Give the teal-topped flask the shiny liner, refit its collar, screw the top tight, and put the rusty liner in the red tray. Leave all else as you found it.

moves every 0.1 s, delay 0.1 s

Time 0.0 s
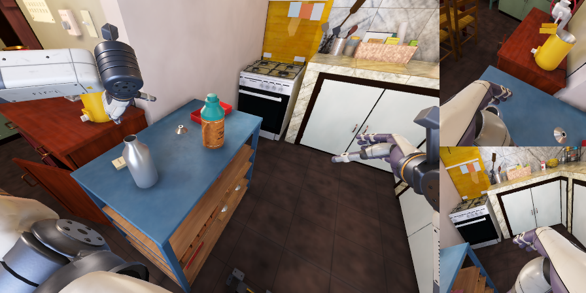C540 R581569334459561568582491557096t515488623i521606624m504606625r487607622l472604602e599611243 L432558373515564575595471506096t515512623i521394624m504394625r487393622l472396602e381521296 E530540

hold
R500498500 L500498500
R500493500e500493500 L500493500e500493500
R500486500e500485499 L500486500e500485500
R500479500e500479500 L500479500e500479500
R500474499e501476503 L500474500e500477499
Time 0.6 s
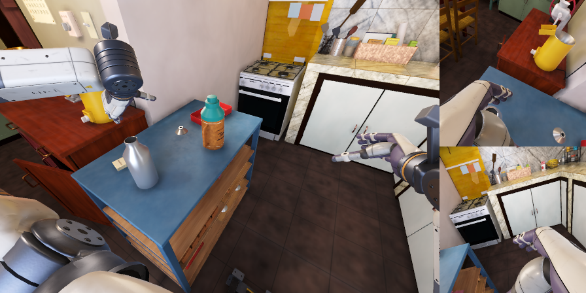C540 R581569334459561568582491557096t515488623i521606624m504606625r487607622l472604602e599611243 L432558373515564575595471507096t515512623i521394624m504394625r487393622l472396602e381521296 E530540

R500473500e501476504 L500473500e501477499
R500476500e500477502 L500476500e500478499
R500479500e500479500 L500479500e500479500
R500480500e500479499 L500480500e500479500
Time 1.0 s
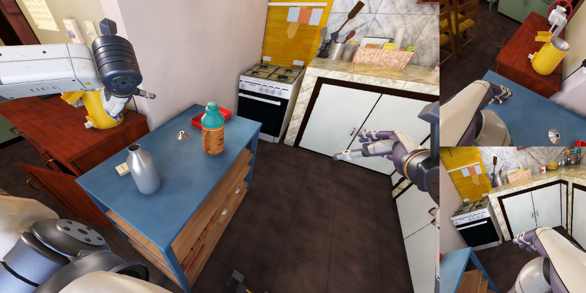C540 R581567334459561568582491557096t515488623i521606624m504606625r487607622l472604602e599609244 L432556373515564575595471506096t515512623i521394624m504394625r487393622l472396602e381519296 E530540

R500480500e500479499 L500480500e500479500
R500480500e499479499 L500480500e500479500
R500478500e500478500 L500478500e500478500
R500478500e500478500 L500478500e500478500
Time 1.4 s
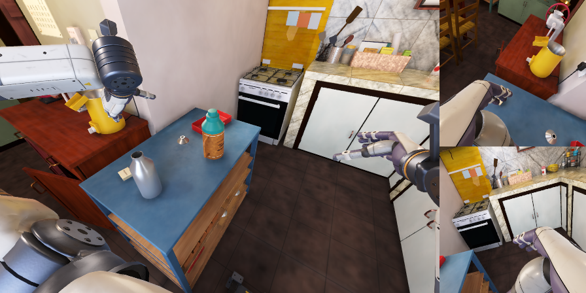C540 R581568334459561568582491557096t515488623i521606624m504606625r487607622l472604602e599609244 L432557373515564575595471506096t515512623i521394624m504394625r487393622l472396602e381519296 E530540

R500478500e500478500 L500478500e500478500
R500478500e500478500 L500478500e500478500
R500481500e499480498 L500481500e500479501
R500487500e499484495 L500487500e499483501
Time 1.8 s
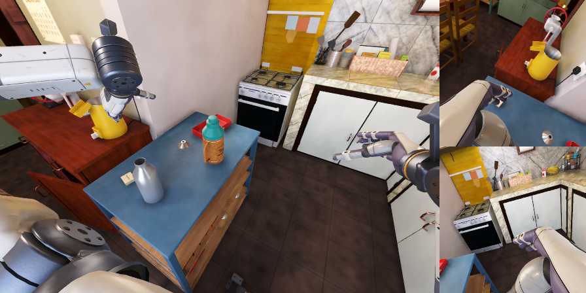C540 R581567334459561568582491557096t515488623i521606624m504606625r487607622l472604602e599610244 L432556373515564575595471506096t515512623i521394624m504394625r487393622l472396602e381520296 E530540

R500494500
hold
L500500500
hold
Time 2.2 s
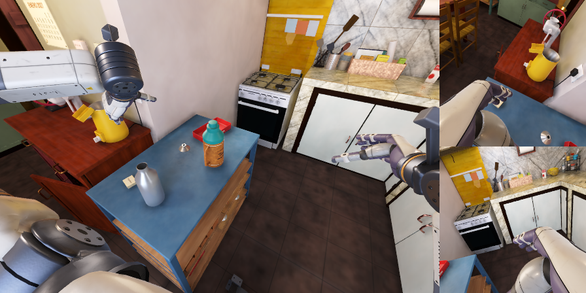C540 R581569334459561568582491557096t515488623i521606624m504606625r487607622l472604602e599611243 L432559373515564575595471506096t515512623i521394624m504394625r487393622l472396602e381521296 E530540

hold
L500499500
B501500502
B503500508
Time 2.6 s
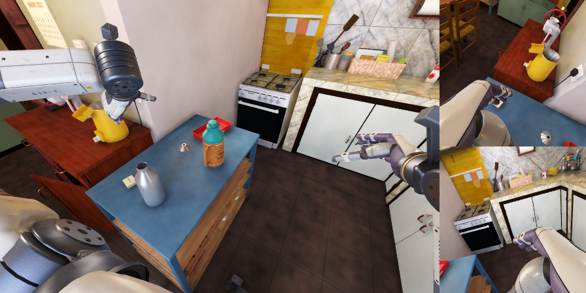C540 R581569334459561568582491557096t515488623i521606624m504606625r487607622l472604602e599611243 L432558373515564575595471506096t515512623i521394624m504394625r487393622l472396602e381521296 E530540

B506500517
B509500527
B513499537
B516499545
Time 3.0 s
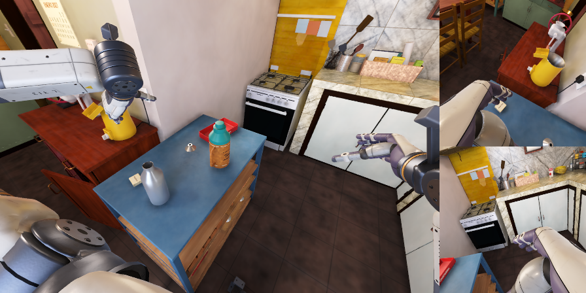C540 R581569334459561568582491557096t515488623i521606624m504606625r487607622l472604602e599611243 L432558373515564575595471506096t515512623i521394624m504394625r487393622l472396602e381521296 E530540

B519499553
B522497560
B525495567
B527494571
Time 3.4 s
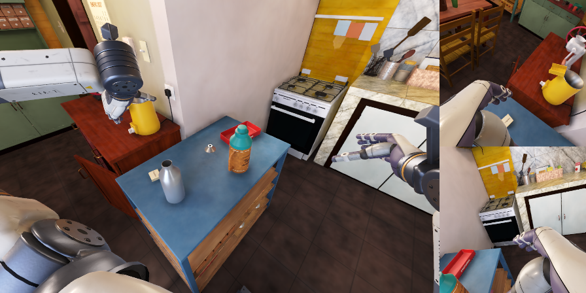C540 R581569334459561568582491557096t515488623i521606624m504606625r487607622l472604602e599611240 L433558373515564575595470506096t515512623i521394624m504394625r487393622l472396602e382521298 E530540

B529493577
B530490580
B530488582
B530486584
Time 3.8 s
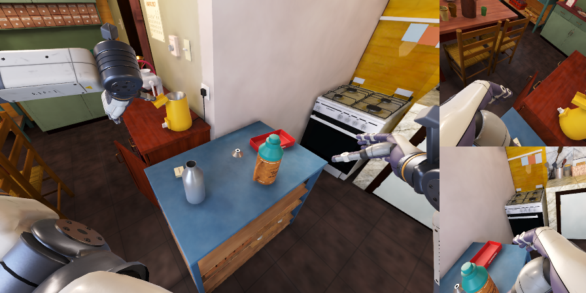C540 R581569334459561568582491557096t515488623i521606624m504606625r487607622l472604602e599611239 L433558373515564575595470506096t515512623i521394624m504394625r487393622l472396602e382521298 E530540

B529484584
B528483582
B526482581
B523480578
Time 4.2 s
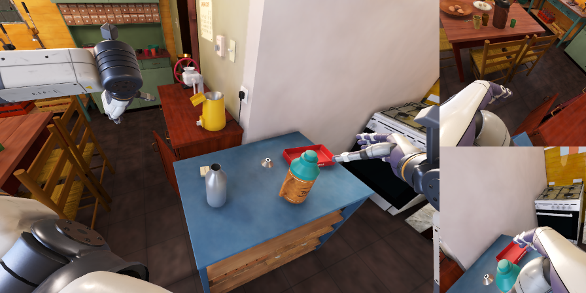C540 R581569334459561568582491557096t515488623i521606624m504606625r487607622l472604602e598611239 L432558373515564575595471506096t515512623i521394624m504394625r487393622l472396602e382521299 E530540

B521480573
B519481569
B515483563
B513484556
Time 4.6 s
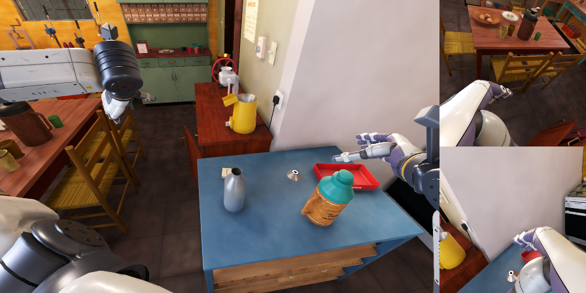C540 R581569334459561568582491557096t515488623i521606624m504606625r487607622l472604602e599611243 L432558373515564575595471506096t515512623i521394624m504394625r487393622l472396602e381521296 E530540

B510486549
B508488540
B506491531
B504493522
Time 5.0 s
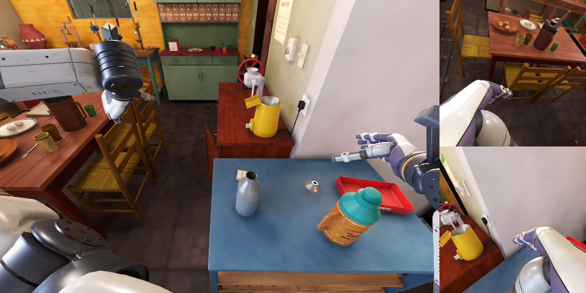C540 R581569334459561568582491557096t515488623i521606624m504606625r487607622l472604602e599611242 L432558373515564575595471506096t515512623i521394624m504394625r487393622l472396602e381521297 E530540

B502496513
hold
hold
hold
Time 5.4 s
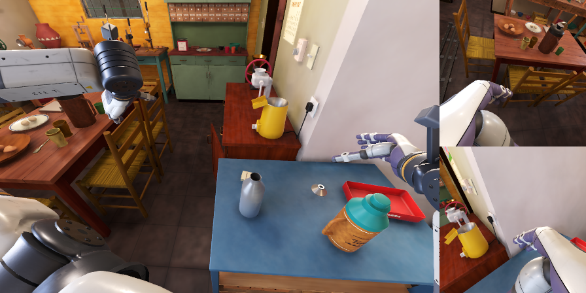C540 R581569334459561568582491557096t515488623i521606624m504606625r487607622l472604602e599611243 L432558373515564575595471506096t515512623i521394624m504394625r487393622l472396602e381521296 E530540

hold
hold
E487501
E461502
E426504
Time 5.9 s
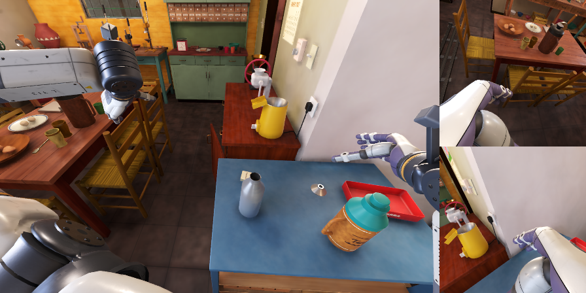C540 R580569334459561568581491558096t515488623i521606624m504606625r487607622l472604602e599611244 L431558372514564575595471507096t515512623i521394624m504394625r487393622l472396602e381521295 E530540

E394506
E373507
E366507
E375507
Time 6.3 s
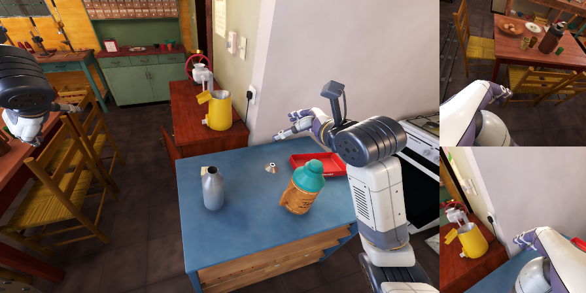C541 R536568357437561548555491583096t515488623i521606624m504606625r487607622l472604602e587610280 L384558338486564575586471542096t515512623i521394624m504394625r487393622l472396602e365520248 E508541

E398505
E434503
hold
hold
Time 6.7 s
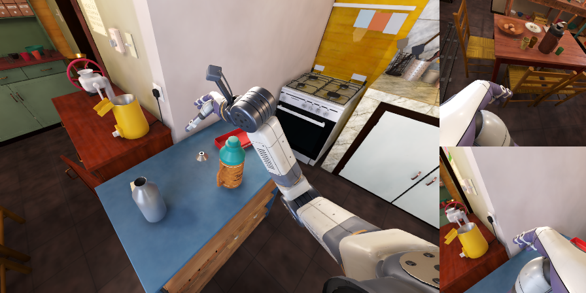C542 R474568361422561514511491599096t515488623i521606624m504606625r487607622l472604602e555610315 L347557275453564561558471576096t515512623i521394624m504394625r487393622l472396602e371520186 E482543

hold
hold
hold
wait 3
Ri501500500m501500500r500484501l500495502
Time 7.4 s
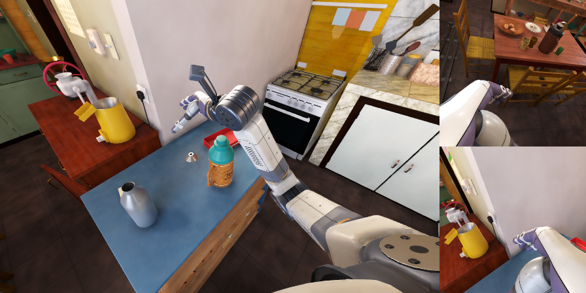C542 R468568360421561511507491599096t515488623i521606624m504606625r487607622l472604602e551610317 L345557268450564558554471579096t515512623i521394624m504394625r487393622l472396602e373520180 E479543

Ri502500500r500456492l502471507
Ri502500500m502500500r502439465l506443491
Rr503454448l507443463
Rl504469455
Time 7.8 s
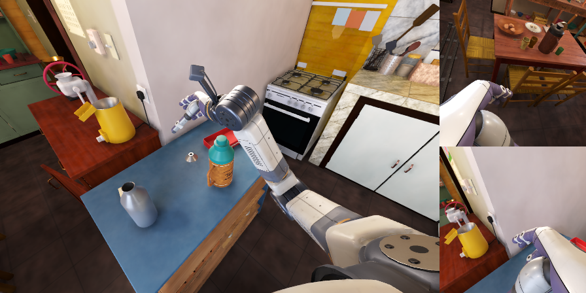C542 R468568360421561511507491599096t515488623i523605624m506606625r489549599l476556602e551610317 L345557268450564558554471579096t515512623i521394624m504394625r487393622l472396602e373520180 E479543

Rl501493468
Rl500500490
Rr500501496l501500495
Rr500501496 L500501501
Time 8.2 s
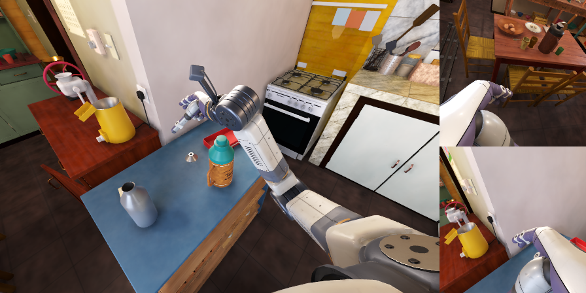C542 R468568360421561511507491599096t515488623i523606624m506606625r490539570l479538562e551610317 L345557268450564558554471579096t515512623i521394624m504394625r487393622l472396602e373520180 E479543

Rl500500499 L502504503502500498500
Rl500501500 L504510506504501495500e498505500
L507515510507501491500e497508500
L510521514509502488500e495512500
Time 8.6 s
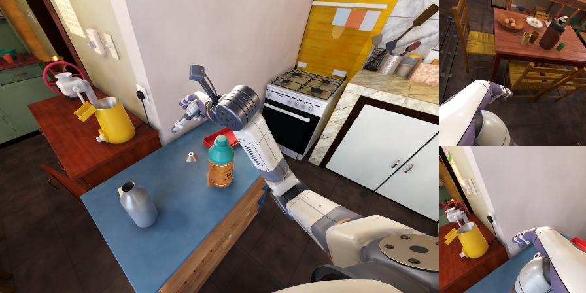C542 R468568360421561511507491599096t515488623i523606624m506606625r490540566l479539560e550610317 L346560270454564561554466577096t515512623i521394624m504394625r487393622l472396602e372521180 E479543

L514525518511502485500e493516501
L519529522514501482500e492518502
L524531526516500478500e491522503
L531532529518500474500e491526504
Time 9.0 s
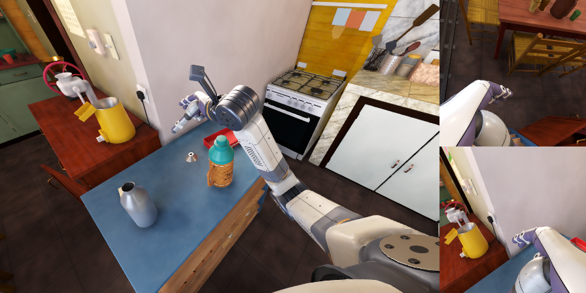C542 R468568360421561511507491599096t515488623i523606624m506606625r490540566l479540560e551610317 L353570278469561573544442568096t515512623i521394624m504394625r487393622l472396602e370527181 E479543

L537531533519499470500e491527506
L544528536521498466500
L548524537521496462500
L554518539521494458500
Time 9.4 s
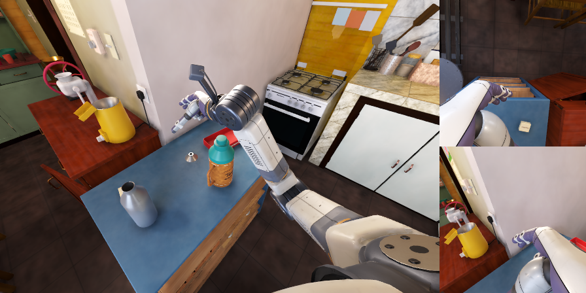C542 R468568360421561511507491599096t515488623i523606624m506606625r490540566l479540560e550610317 L370581292490547587511413548096t515512623i521394624m504394625r487393622l472396602e366537183 E479543

L557511539520492455500
L559503540519490451500
L557494538516489447500e496539519
L554487537514489444500e497538519
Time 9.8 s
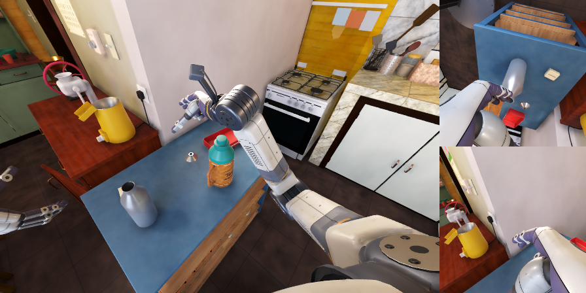C542 R468568360421561511507491599096t515488623i523606624m506606625r490540566l479540560e550610318 L393584308501524597449417521096t515512623i521394624m504394625r487393622l472396602e363553188 E479543

L549482536511488442500e499538523
L544479535507487439500e501541526
L537477533504488437500e504542528
L530478532501488436500e507541531
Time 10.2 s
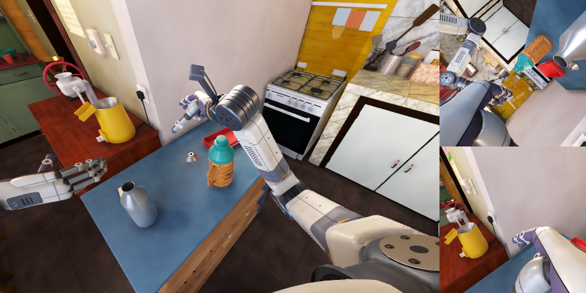C542 R468568360421561511507491599096t515488623i523606624m506606625r490540566l479540560e550610317 L412576323497511599402481499096t515512623i521394624m504394625r487393622l472396602e362569198 E479543

L524482531497489437500
L521487529494490438500
L519495528491491438500
L517503527489492440500e518537536
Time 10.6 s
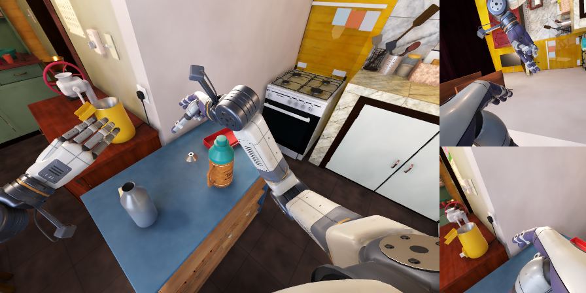C542 R468568360421561511507491599096t515488623i523606624m506606625r490540566l479540560e551610317 L422570336495523597431570480096t515512623i521394624m504394625r487393622l472396602e367588214 E479543

L518511526487492443500e520533537
L520518524485492447500e521528536
L524525521482493450500e522524536
L528530517481493453500e523521535
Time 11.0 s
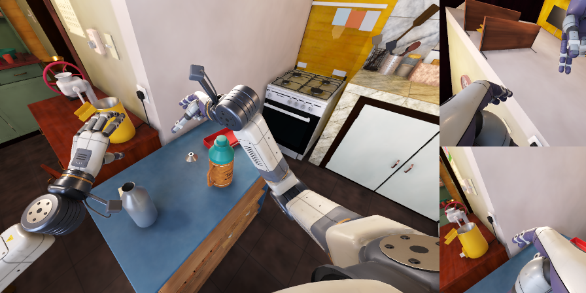C542 R468568360421561511507491599096t515488623i523606624m506606625r490540566l479540560e551610317 L430578346510542590501591458096t515512623i521394624m504394625r487393622l472396602e375600229 E479543

L532533512480493458500e524518534
L535534507479493463500e524515532
L537534503479493467500e524512531
L538534499479493472500e524510529
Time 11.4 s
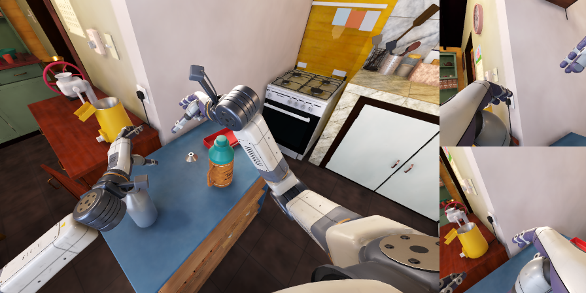C542 R468568360421561511507491599096t515488623i523606624m506606625r490540566l479540560e551610317 L445592349529555578550561439096t515512623i521394624m504394625r487393622l472396602e385606242 E479543

L537532495480493476500e523508527
L536529491481494480500e521506525
L534526488482494484500e520505522
L530522487484495487500e518503519
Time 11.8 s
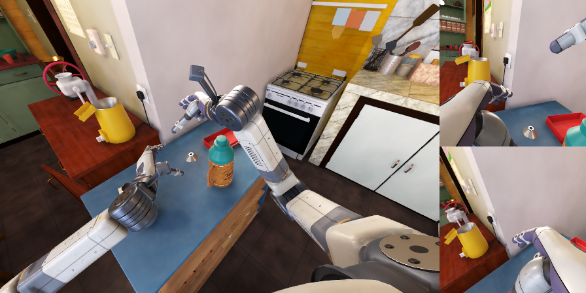C542 R468568360421561511507491599096t515488623i523606624m506606625r490540566l479540560e551610317 L458603346540562567568529433096t515512623i521394624m504394625r487393622l472396602e391609250 E479543

L526519487486496490500e516502517
L522516488487497492500e514502514
L518512489490497495500e512501512
L514509491492498496500e509500509
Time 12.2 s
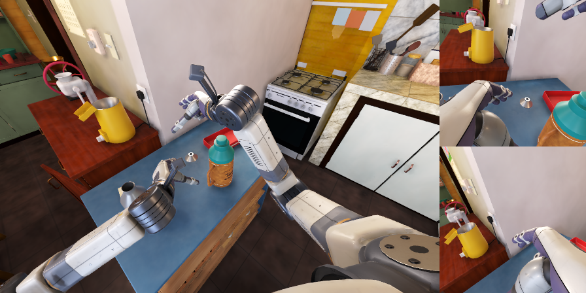C542 R468568360421561511507491599096t515488623i523606624m506606625r490540566l479540560e550610317 L469611340545569557575505434096t515512623i521394624m504394625r487393622l472396602e399610258 E479543

L510506493495498498500e506500506
L505503496497499499500
L502501499
L500501500
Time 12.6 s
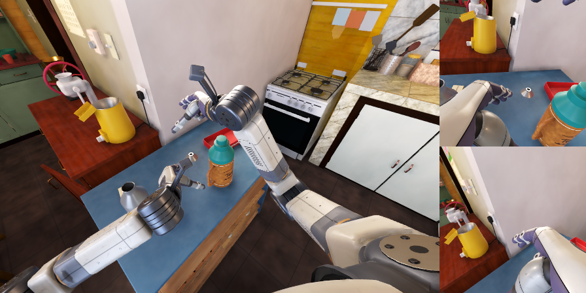C542 R468568360421561511507491599096t515488623i523606624m506606625r490540566l479540560e550610317 L472613338546571554576500435096t515512623i521394624m504394625r487393622l472396602e401610259 E479543

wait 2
R500493500499502498500t500505501i500492501m500495500 L502506504t500489501i500511501m500512500r500512500l500509505
R500486500498503495500 L503512508
R501478502496506490500t500505501i501493500m500495500 L505518513t500487501i500513500m500512500r500511500l501509504
R504477504494509486500t500505500m500495500 L506520515t500488500i500511500m500512500r500512500l501509503
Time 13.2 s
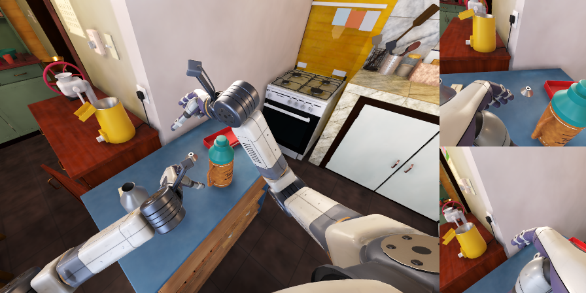C542 R468565360424565512509493599092t515492624i523598625m506602625r490540566l479540560e546604323 L473617340546571554576500435082t515502624i521405625m504405625r488404622l472404606e403611259 E479543

R508483507492511485500i500499500m500495500 L507521516t500488500i500512500m500512500r500512500l500508502e508503503
R512495510492510484500t500508501i500497501r500500499l500500499e492467519 L507522516t500489500i500511500m500512500r500512500l500509501e507502503
R517510513493510484500t500501500i500500501r500499500l500499500e517468518 L506522516500500500500t500495500i500503500m500501500r500506500l500507501e508503503
R521522516493510484500i500501500r500499500e537465518 L507522516t501481498i500509499m500504499r500504500l500505500e510504503
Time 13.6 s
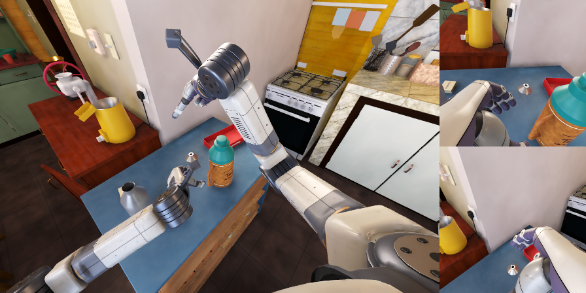C542 R473560363442580514522499598082t515499625i524595626m506597625r490540566l479540559e544589331 L476625347546571554576500435054t515488625i521420625m504419625r488419622l473415609e407613260 E479543

R524530519492511484500r500500501e543466514 L507523515t500501500i500501500m500501500l500503500e510504503
R524533519492511485500e536468510 L507522515t501487498i500510499m500508499
R523533519493510485500e528473506 L506519513t499506500i500498500m500502500
R523534518493510484500e522474505 L504515511
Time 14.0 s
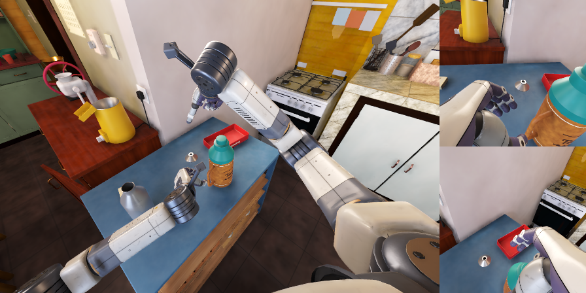C542 R481571369460591513535503594084t515498624i524596625m506597625r490540566l479539560e556579335 L478633352546571554576500435043t516481624i521424625m504421625r488421622l473419609e409614261 E479543

R523534519492510484500e515477504 L502508506
R523534519492510485500r500500499e510481503 L501503502
R523533519493510485500e504482503
R521532517494510485500e500485503
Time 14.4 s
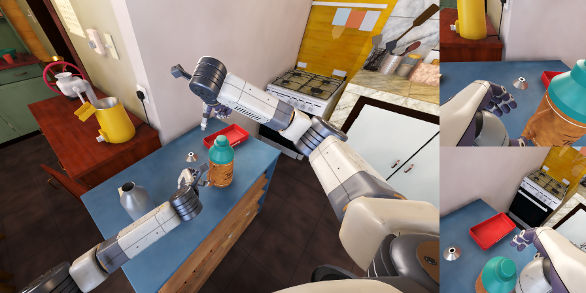C542 R492585377482598507549503587084t515498624i524596625m506597625r490540566l479539560e563570337 L479637355546571554576500435047t515484624i521422625m504422625r488421622l473419609e412614262 E479543

R517525514495508489500e498491502
R511517509496505493500e498496501
R505507504498502496500
R502503501
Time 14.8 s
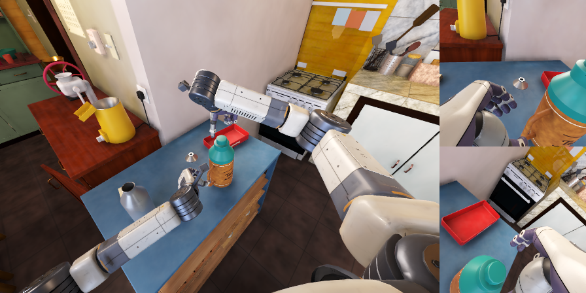C542 R499596382498600500559501581084t515498624i524596625m506597625r490540566l479539560e563566338 L479637355546571554576500435048t515485624i521422625m504422625r488421622l473419609e412614262 E479543

hold
hold
R499508500t500505500i500495500m500495500e502498500 L502505503t500488500i500511500m500511500r500512500l500512500
R499517500e504496500 L504510505
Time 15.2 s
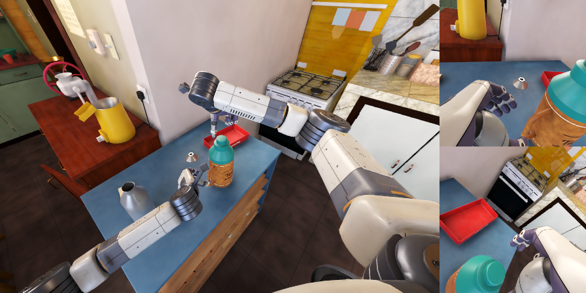C542 R500597383500600500559500581084t515498624i524596625m506596625r490540566l479539560e562566338 L479637355546571554576500435047t515484624i521422625m504422625r488421622l473420609e412614262 E479543

R499525500t500502500i500499500m501500500e504496500 L508517508t500489500i500511500m500512500r500512500l500511500
R499527501t500508500i500497500m500497500l500501499e505499499 L511520511t501499500i500501500m500501500r500505500l500504500
R499528500t500501500i500498500m500498500l500501500e502504499 L512521513t501490498i500505499m500502499r500503500l500503500
R500527500 L511518513t500498500i500503500m500502500
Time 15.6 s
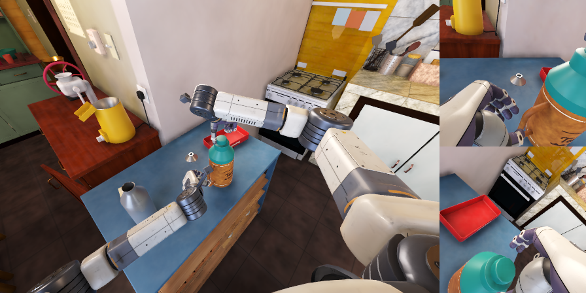C542 R500608383500600500559500581070t515506624i524591625m506591625r490540566l479539559e564565338 L483645360546571554576500435023t515472624i521434625m504433625r488435622l472433609e417616264 E479543

R500524500 L509515510t500498501
R500519500 L507511507t500494499i500503500m500502500
R500512500 L504506504t500501500i500499500m500499500
Lt500502500i500500501m500501500
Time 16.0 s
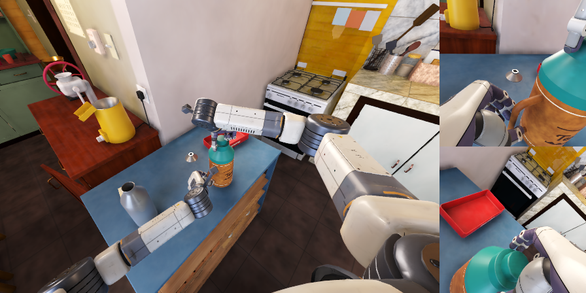C542 R500616383500600500559500581073t515503624i524591625m506591625r490540566l478540560e564569337 L486650363546571554576500435014t515466623i521437625m504436625r488436622l472434609e422616265 E479543

hold
Lm500501500
hold
Rt500505500i500495500m500495500 Li500500499
hold
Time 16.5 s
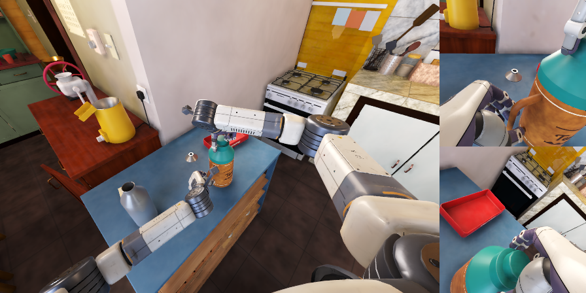C542 R500616383500600500559500581072t515503624i524590625m506591625r490540566l478540560e564569337 L486650363546571554576500435018t515470624i521437626m504437625r488436622l472434609e422616265 E479543

R499500500500499500500t500505500i500495500m500495500
Rt500505500i500495500m500495500
Rt500505500i500495500m500495500
Rt499500500i500499500m500495500
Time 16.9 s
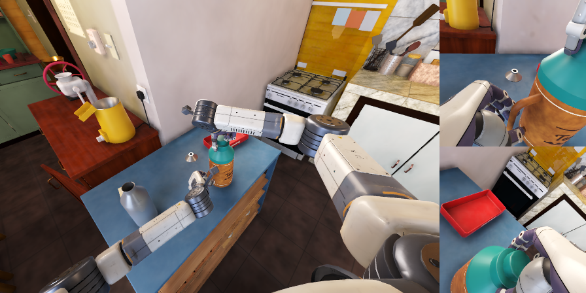C542 R499616383500600500558500581060t515509624i524583625m506583626r490540566l478540560e564569337 L486650363546571554576500435018t515470624i521437625m504437625r488436622l472434609e422616265 E479543

Rt500514499i499493500m500494499r500500499l500500499
Rt502531495i499486499m500487497r500500497l500500497
R500502499500499500500t503543489i498479497m500481495l501500497
R500505500500497500500m500480495r500500497
R501506500500484500500t503542488i498477496m500478494r500500497l501501498
R501506500500464500500l500500498e533494493
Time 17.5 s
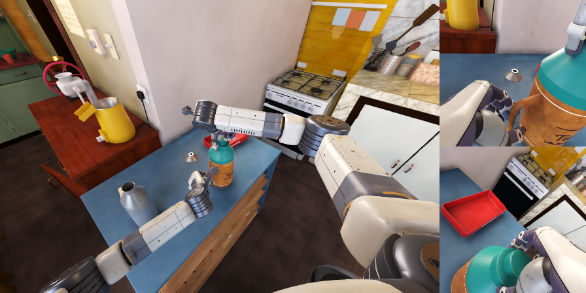C542 R499616383500600500557500582056t516512624i523583626m506583625r490540563l479540557e564569337 L486650363546571554576500435018t515470624i521437625m504437625r488436622l472434609e422616265 E479543

R501506500499448500500r500500497l500500498
R502506500499441500500t498542488r500500497l500500498 Lt499498500
R502505500500441500500 Lt499495499
R502505499500444500500t492542488i499476496m500480495r500501498l500501498e536491485
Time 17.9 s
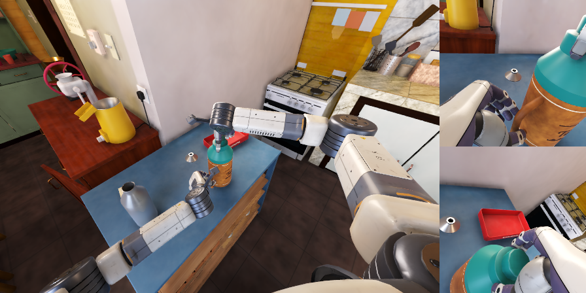C542 R499616383500600500490500599055t523512624i523583625m506582625r491540559l479540554e583566332 L487650363546571554576500435022t515474625i521437625m504437625r488436622l472434609e422617266 E479543

R502506499500447500500e526487489 Lt499494499
R502506499500451500500
R502506500500455500500t501541488i498477496m500477494r499501499l500501499 Lt499494499
R502505501500457500500
